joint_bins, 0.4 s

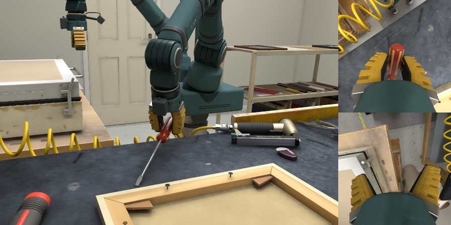R joints -30 47 5 72 -21 74 42, 564 99 227, 0 0 -100, 0 100 0, 87. L joints 46 35 -3 77 -10 71 7, 408 586 66, -17 -25 -95, -77 64 -3, 27. Torso joints 104. Camera 702 1289 323, -37 -89 -28, -92 38 2

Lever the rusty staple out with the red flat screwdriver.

128 128 128 127 128 128 128 254 127 124 127 135 127 131 130 56 128
